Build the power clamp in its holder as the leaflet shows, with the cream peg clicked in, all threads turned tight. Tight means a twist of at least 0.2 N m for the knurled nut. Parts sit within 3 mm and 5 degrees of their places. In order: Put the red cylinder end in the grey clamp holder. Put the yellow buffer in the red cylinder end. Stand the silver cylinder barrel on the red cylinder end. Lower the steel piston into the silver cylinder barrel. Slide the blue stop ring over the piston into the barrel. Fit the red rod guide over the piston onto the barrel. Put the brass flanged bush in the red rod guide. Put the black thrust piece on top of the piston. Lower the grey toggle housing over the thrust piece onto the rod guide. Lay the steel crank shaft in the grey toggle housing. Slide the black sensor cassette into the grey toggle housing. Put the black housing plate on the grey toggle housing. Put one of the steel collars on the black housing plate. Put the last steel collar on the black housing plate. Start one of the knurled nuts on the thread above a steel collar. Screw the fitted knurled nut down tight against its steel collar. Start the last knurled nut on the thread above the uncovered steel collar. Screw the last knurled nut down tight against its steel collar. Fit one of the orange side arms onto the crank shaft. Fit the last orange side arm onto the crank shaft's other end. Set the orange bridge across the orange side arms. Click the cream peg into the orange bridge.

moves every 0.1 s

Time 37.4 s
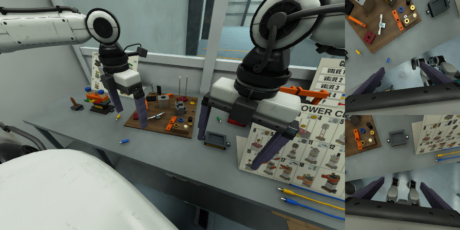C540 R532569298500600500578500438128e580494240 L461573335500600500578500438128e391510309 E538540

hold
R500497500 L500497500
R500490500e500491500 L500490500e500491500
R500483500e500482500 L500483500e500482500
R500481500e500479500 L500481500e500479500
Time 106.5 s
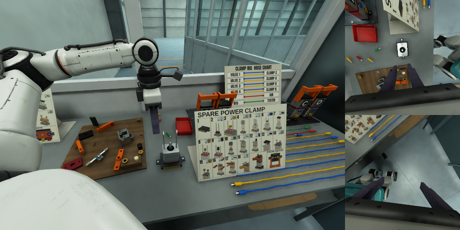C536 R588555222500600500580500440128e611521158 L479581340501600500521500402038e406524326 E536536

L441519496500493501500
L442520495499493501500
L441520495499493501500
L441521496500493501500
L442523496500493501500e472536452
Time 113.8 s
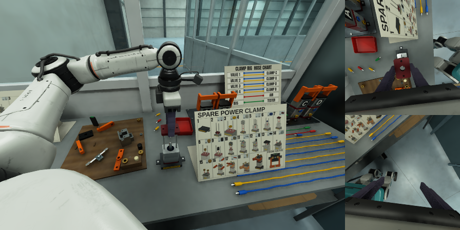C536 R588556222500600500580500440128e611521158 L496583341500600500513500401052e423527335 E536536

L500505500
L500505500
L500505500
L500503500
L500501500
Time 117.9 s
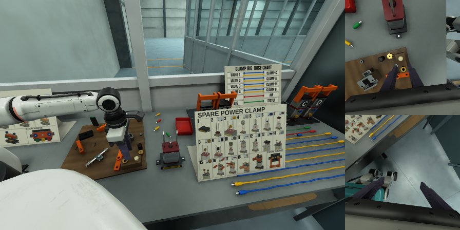C536 R588556222500600500580500440128e611521158 L449614335501600500514500401037e382540305 E536536

L477518497
L491515498
L498509500
hold
L500501500
hold
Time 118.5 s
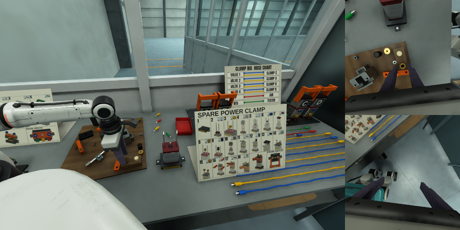C536 R588556222500600500580500440128e611521158 L445619334500600500514500401037e378540300 E536536

hold
L500504500
L500509499
L500512499
L500511500
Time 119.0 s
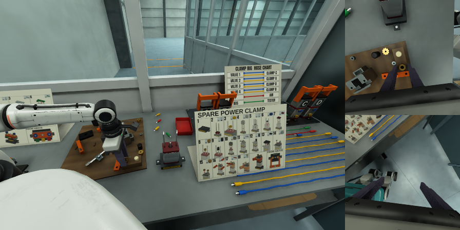C536 R588556222500600500580500440128e611521158 L445623334500600500513500401037e379540300 E536536

L500507500
hold
L500500500
L500500500501500501463
Le501503500
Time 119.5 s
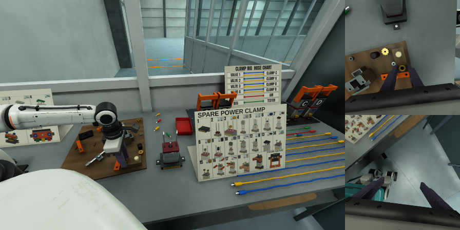C536 R588556222500600500580500440128e611521158 L445624333500600500513500401037e379540301 E536536

L500500500500500500500
hold
hold
hold
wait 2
L501491500
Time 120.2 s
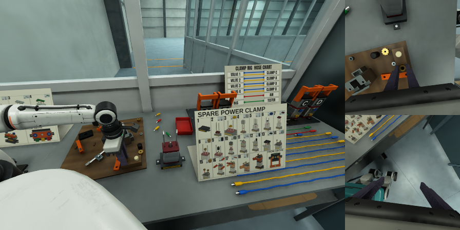C536 R588555222500600500580500440128e611521158 L445623334500600500514500401023e379540301 E536536

L504480501
L514468502
L524461503
L532457505
L536456506
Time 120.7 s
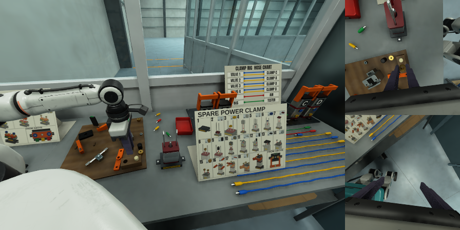C536 R588555222500600500580500440128e611521158 L456603335500600500514500401023e384540308 E536536

L538457506e531489535
L539458505e534483533
L541459505
L542460506
L544463507
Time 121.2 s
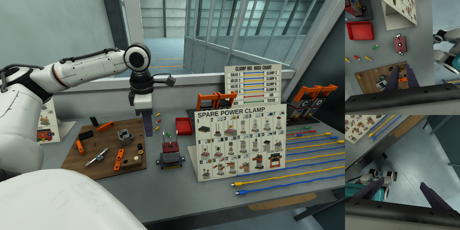C536 R588556222500600500580500440128e611521158 L479581338499600500514500401023e404532327 E536536

L544468507
L542483506
L536500505
L521521503
L507535501e501511502
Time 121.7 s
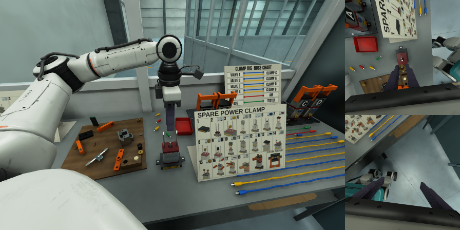C536 R588556222500600500580500440128e611521158 L496581340499600500514500401023e423527335 E536536

L500540500e495513500
L499537500e495513500
L500529500e496509500
L500519500
L499509500
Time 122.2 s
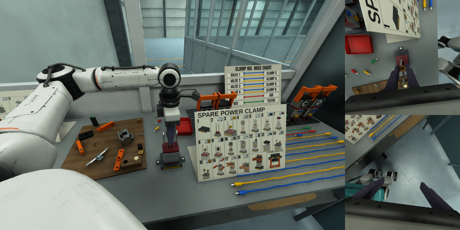C536 R588556222500600500580500440128e611521158 L496597340500600500514500401023e422533335 E536536

hold
L500500500
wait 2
L500501500
L500502500
L500504500
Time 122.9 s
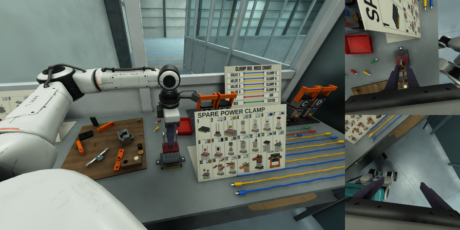C536 R588556222500600500580500440128e611521158 L496597340500600500514500401023e421533335 E536536

L500505500
L500506500
L500506500
L500506500
L500505500
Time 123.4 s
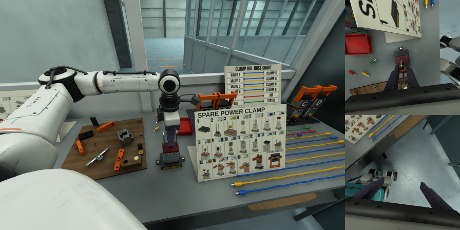C536 R588556222500600500580500440128e611521158 L496601340500600500513500401023e421534335 E536536

L500505500
L500506500
L500506500
L500505500
L500505500
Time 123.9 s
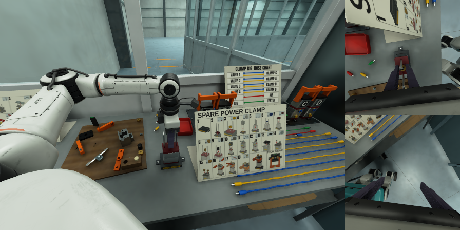C536 R588556222500600500580500440128e611521158 L496604340500600500513500401023e421536335 E536536

L500506500
L500506500
L500505500
L500505500
L500504500
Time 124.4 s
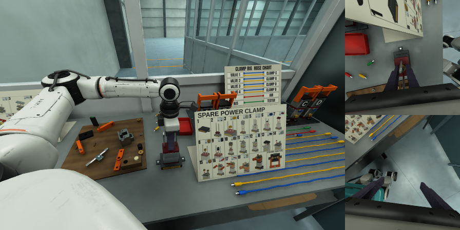C536 R588556222500600500580500440128e611521158 L496607340500600500513500401023e421537335 E536536

L500502500
L500501500
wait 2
L500501500499501500510
L500501500499501500509
L500501500500500500500
hold
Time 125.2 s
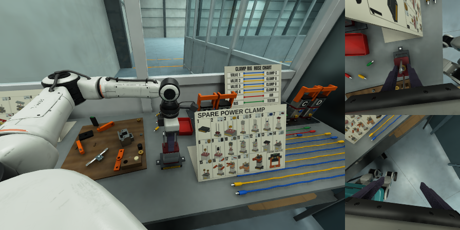C536 R588556222500600500580500440128e611521158 L496607340500600500513500401033e421537335 E536536

L500497500
L500488500
L500476500
L500460500
L500448500e503480499
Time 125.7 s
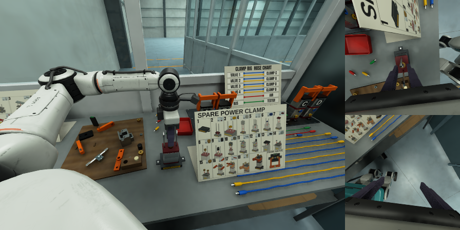C536 R588556222500600500580500440128e611521158 L496597341500600500513500401032e421534335 E536536

L497443501500501500500e503477498
L489451502500505500505e496484496
L470481505499514500500e476498490
L454510510499520500500
L451529513500522501500
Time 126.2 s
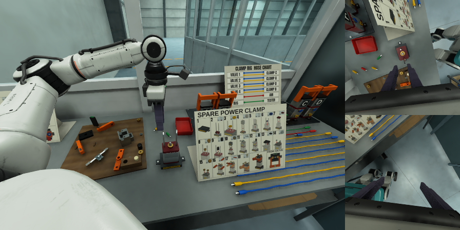C536 R588555222500600500580500440128e611521158 L484580343501600499494499400037e411529331 E536536

L456538514500521501500
L462543516500519500500
L465546518500518500500
L468547520501517500500
L472546521501515500500
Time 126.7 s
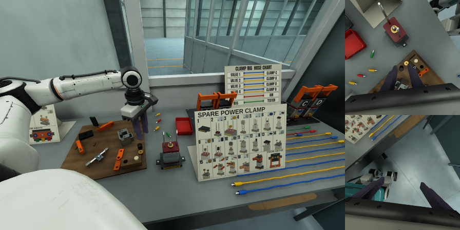C536 R588555222500600500580500440128e611521158 L463604353500600499459499409037e395538321 E536536

L477541518501512500500
L483535513501509500500
L491526507501506500500
L497517502
L500507501
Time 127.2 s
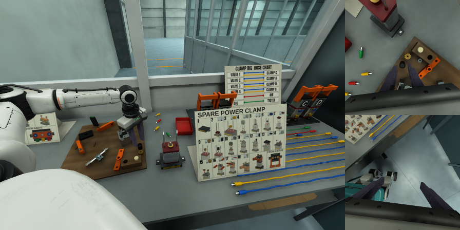C536 R588555222500600500580500440128e611521158 L455621359500600499446500416037e393541319 E536536

hold
hold
L500507499
L500515499500499501500
L500518500
